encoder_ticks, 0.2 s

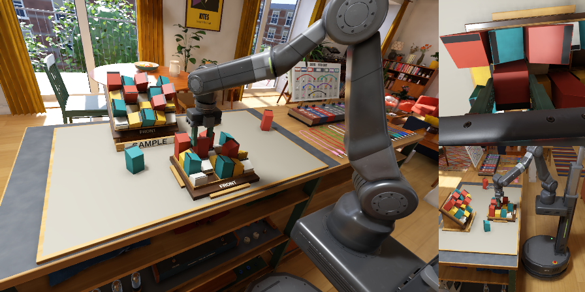R joints -43 39 76 0 65 42, 503 318 133, 0 0 -100, 1 -100 0, 44. Torso joints 488. Base. Camera -74 625 515, 71 -48 -51, -48 -87 14
1564,2492,2909,2049,2786,2525,44,488,0,0,2048

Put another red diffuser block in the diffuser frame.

1565,2500,2917,2049,2770,2525,33,488,0,0,2048
